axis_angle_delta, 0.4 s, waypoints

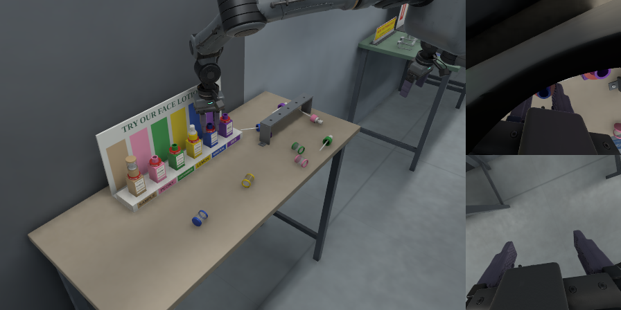R 299 -238 933, 19 -6 -98, 25 -96 11, 94. L 367 577 920, 1 0 -100, -13 -99 0, 33. Base. Camera -647 919 1611, 73 -31 -60, -39 -92 0

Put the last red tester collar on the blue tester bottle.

right position: 0.0 0.0 0.0
left position: 0.1 0.0 0.0; rotation: -0.23 -0.97 -0.09 0.1; gripper: 4.6
base: 0.0 0.0 0.0
